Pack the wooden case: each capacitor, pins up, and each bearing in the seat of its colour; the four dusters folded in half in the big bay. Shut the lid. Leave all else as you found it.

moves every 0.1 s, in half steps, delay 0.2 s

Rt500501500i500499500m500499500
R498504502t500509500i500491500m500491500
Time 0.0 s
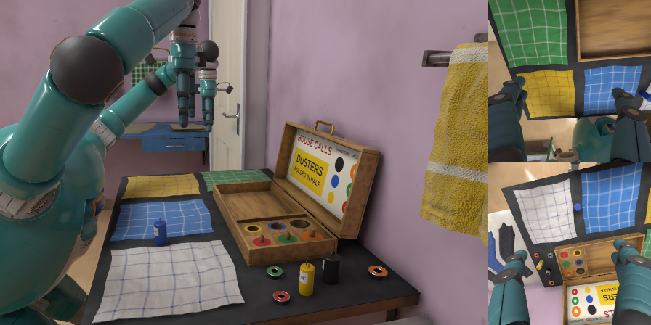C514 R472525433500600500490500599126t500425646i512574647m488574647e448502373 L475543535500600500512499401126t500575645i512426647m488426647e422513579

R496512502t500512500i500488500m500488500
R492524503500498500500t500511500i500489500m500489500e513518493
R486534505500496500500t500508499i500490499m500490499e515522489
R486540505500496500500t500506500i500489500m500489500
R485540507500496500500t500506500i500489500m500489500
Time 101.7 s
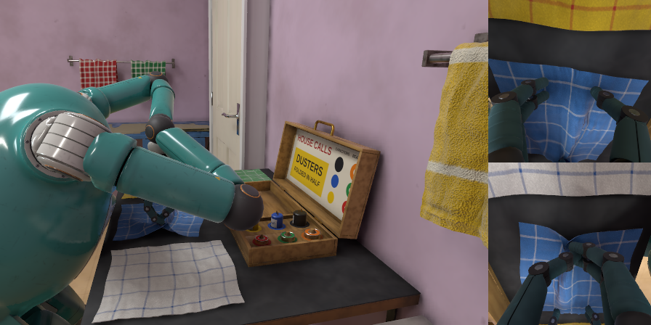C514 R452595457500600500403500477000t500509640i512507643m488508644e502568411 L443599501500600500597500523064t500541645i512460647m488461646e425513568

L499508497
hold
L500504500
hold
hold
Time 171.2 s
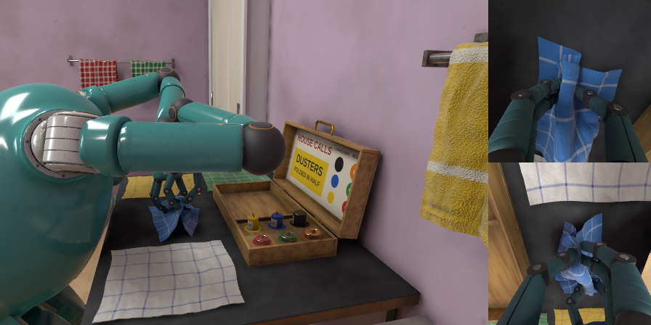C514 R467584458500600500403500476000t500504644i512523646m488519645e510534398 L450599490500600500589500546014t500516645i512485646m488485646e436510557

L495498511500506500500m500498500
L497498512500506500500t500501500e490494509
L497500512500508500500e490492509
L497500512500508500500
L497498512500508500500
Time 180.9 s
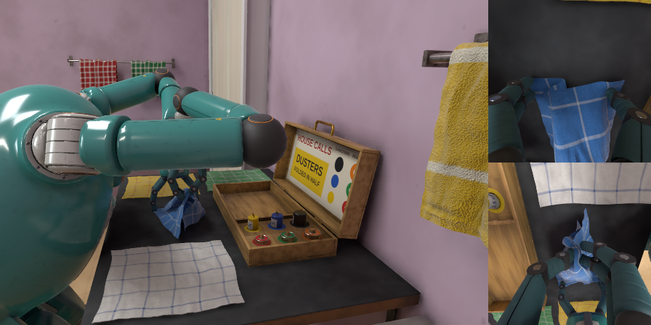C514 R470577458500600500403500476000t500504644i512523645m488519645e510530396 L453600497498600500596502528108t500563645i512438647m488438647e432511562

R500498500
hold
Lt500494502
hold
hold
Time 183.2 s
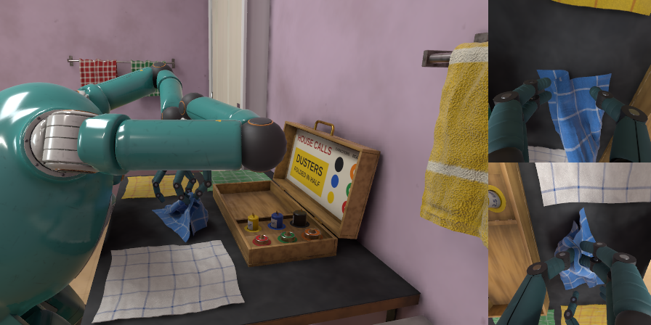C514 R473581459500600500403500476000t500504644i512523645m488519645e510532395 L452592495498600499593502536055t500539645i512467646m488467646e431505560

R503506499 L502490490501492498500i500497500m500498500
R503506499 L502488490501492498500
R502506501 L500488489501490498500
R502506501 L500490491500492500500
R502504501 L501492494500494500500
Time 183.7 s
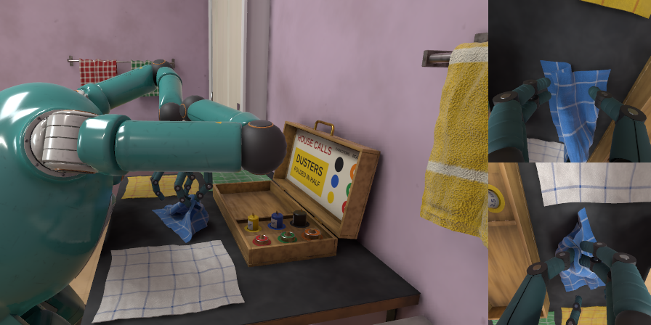C514 R474583459500600500403500476000t500504644i512523645m488519645e510533395 L453589492500600500590500544057t500538645i512463646m488464646e432502558

R502502501 L502494495500494500500
R500502500 L502496496
R500502500
hold
hold
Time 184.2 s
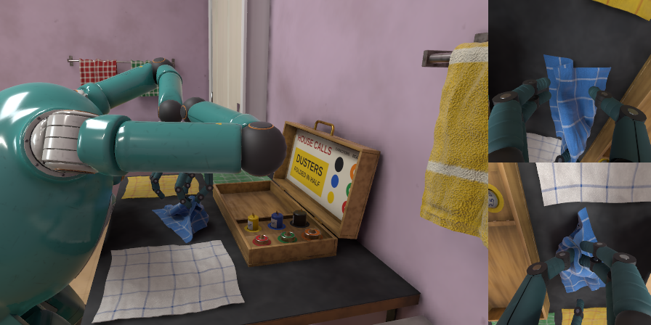C514 R474584459500600500403500476000t500504644i512523645m488519645e510534395 L453587490500600500588500548057t500538645i512463646m488464646e432501557

hold
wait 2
R500494500 L499496502498502499500t500496500i500504500m500503500
R499488502498500499500 L502494505496504498500t500495500m500504500
R499480502496500498500 L504490511493508497500t500497500i500503500m500503500
R498474504496500500500 L503488512489510495500t500494499i500505500m500505500
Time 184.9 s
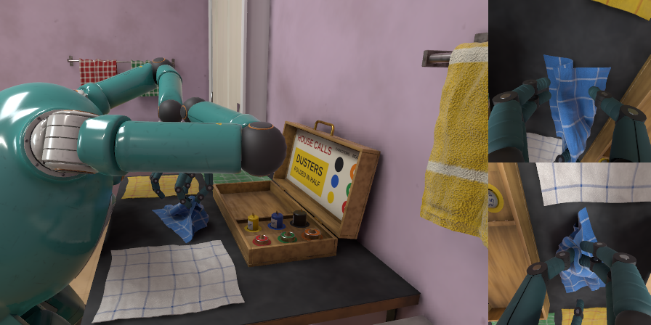C514 R474583459500600500403500476000t500504644i512523645m488519645e510533395 L453587491500600499588500547055t500536645i512465646m488465646e431501558

R498470504496500500500 L505486513489510495500t500500501i500501500m500501500
R499470502496500498500 L505486513489512495500t500501500
R499472502495500498500 L504486515489512495500
R498470504e498468514 L504486515489512495500t500501500i500499500m500499500
R498470504496500500500e495456511 L507486514489510495500
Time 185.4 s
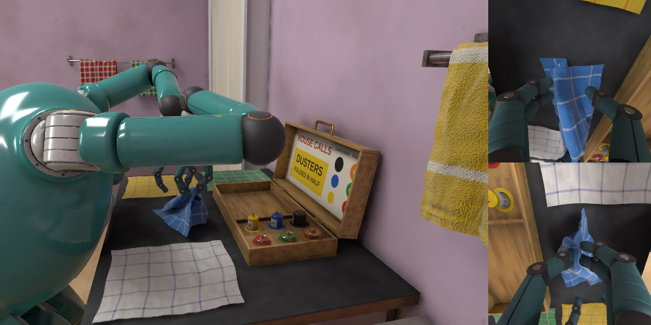C514 R474576460501600496403500476000t500504644i512523645m488519645e510528399 L454583494504599489593501538049t500534646i512468646m488468646e422503566

R501472503494500499500e496460509 L506486511489510495500
R501470503e496470509 L506486511489512495500
R499472502496500498500e493466510 L507490510488512497500
R499472502495500498500e492456509 L506492507488508497500
R499470502494500499500e493462506 L504492506486506496500
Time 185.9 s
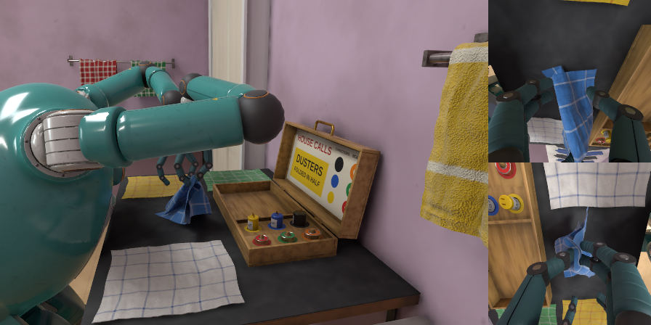C514 R473568461502600491403500476000t500504644i512523645m488519645e509518402 L456579497506597479596500527050t500534646i512467646m488467646e414505573

R499470502496500500500e494474508 L505494504485504495500
R500472500495500498500e492470509 L505496502485502495500
R500472500495500498500e488460508 L504498500484500497500
R500470500494500499500e489464504 L505496498482498496500
R501472498494500499500e488464503 L505500498482500496500
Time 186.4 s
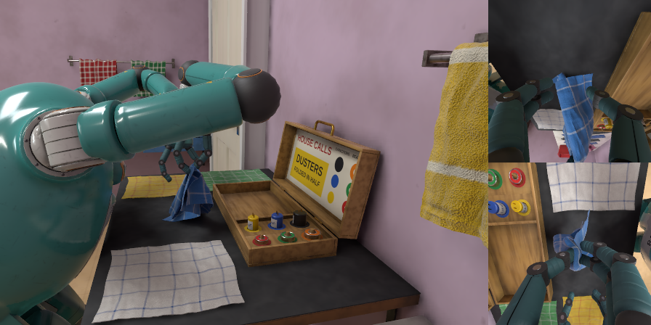C514 R473560461504599486403500476000t500504644i512523645m488519645e506508404 L457577498508593465597500523050t500534646i512467646m488467646e407508577

R500470500495500498500e485460504 L505498498483500495500
R500470500495500498500e488466503 L505498498485500495500
R500472500494500499500e487468505 L503502497484500497500
R500470500494500499500e484462502 L506498496482500496500
R500472500494500499500e484468506 L506500496483500495500
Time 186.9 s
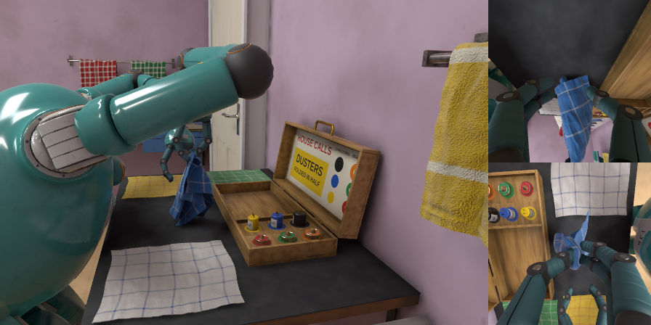C514 R473552461505598481403500476000t500504644i512523645m488519645e503498405 L459577497512586451597500523050t500534646i512467646m488467646e401513580

R500472500495500498500e484470506 L505500498483500495500
R500470500495500498500e481464505 L505500498482500496500
R501470498495500498500e482470505 L505502498482498496500
R501470498494500499500e488480508 L505500498485498495500
R500472500494500499500e490484509 L506500496485500495500
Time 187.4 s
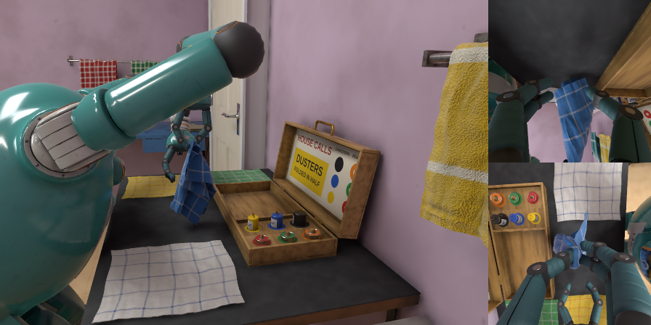C514 R474544460506597475403500476000t500504644i512523645m488519645e498490406 L460577496515576437597500523050t500534646i512467646m488467646e397518582

R500472500494500499500e484476506 L506500496482500496500
R500472500495500498500e479468504 L503500497482500496500
R498470499495500498500e481472505 L505498498483500495500
R500474500495500498500e488484508 L505500498486500496500
R501480498494500499500e492492508 L505502498488500497500
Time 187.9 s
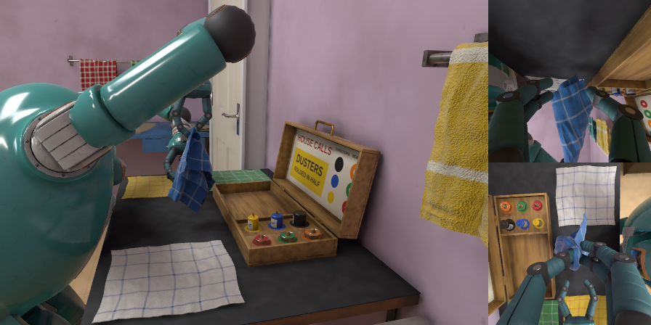C514 R474536460507595470403500476000t500504644i512523645m488519645e494483408 L462577495518565426597500523050t500534646i512467646m488467646e394523584

R500484500 L503500497490500498500
R500490500498500499500 L501500498494500499500
hold
hold
hold
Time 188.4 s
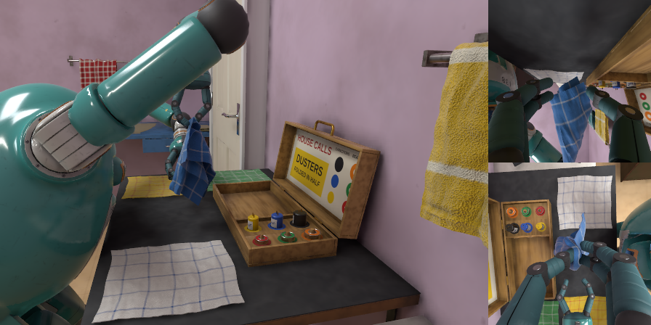C514 R474531460508594467403500476000t500504644i512523645m488519645e492482409 L463576495519558421597500523050t500534646i512467646m488467646e393526585

R500500500
hold
hold
hold
hold
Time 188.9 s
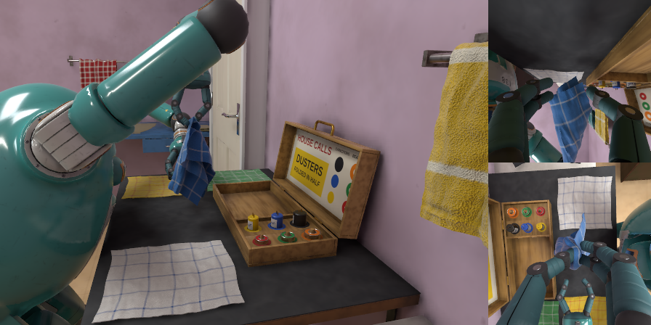C514 R474531460508594467403500476000t500504644i512523645m488519645e492482409 L462576495519558421597500523050t500534646i512467646m488467646e393526585

hold
R500500500500506500500
R500500500500514500500
R502500501500522500500
R503500499500526500500
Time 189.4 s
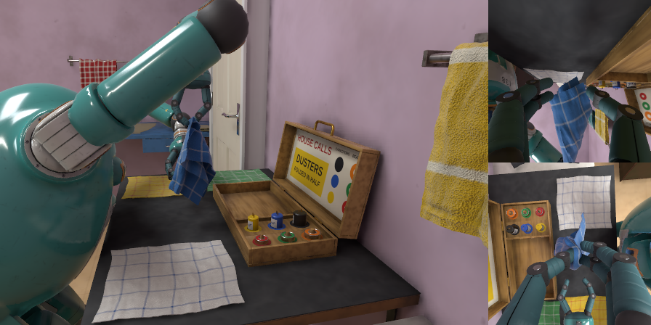C514 R474531460506594466402500481000t500504644i512523645m488519645e492482409 L462576495519558421597500523050t500534646i512467646m488467646e393526585

R503500499500530500500
R501498498500532500500
R501498498500530500500e498494490
R503500499500530500500
R503500499500532500500
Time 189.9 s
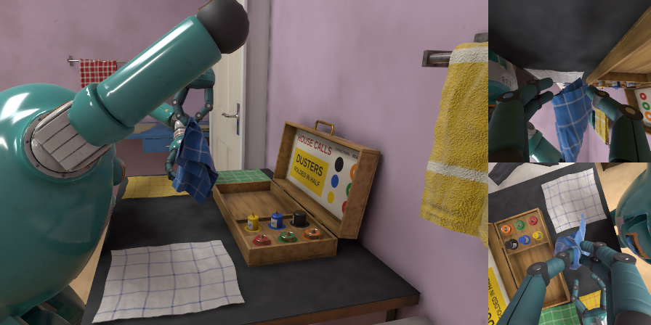C514 R474531460497594466400500508000t500504644i512523645m488519645e492481407 L462576495519558421597500523050t500534646i512467646m488467646e393526585

R502500501500530500500
R500498500500530500500
R501498498500530500500e495492487
R501500498500530500500 L500500500
R501500498500530500500
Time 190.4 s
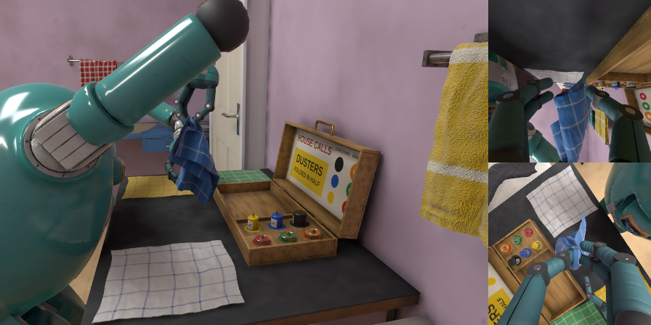C514 R474531459487594468407500537000t500504644i512523645m488519645e492481404 L463577495519558421597500523050t500534646i512467646m488467646e393526585

R503500499500530500500
R503498499500532500500
R501498498500532500500
R501500498500530500500
R501500498500530500500e496494483
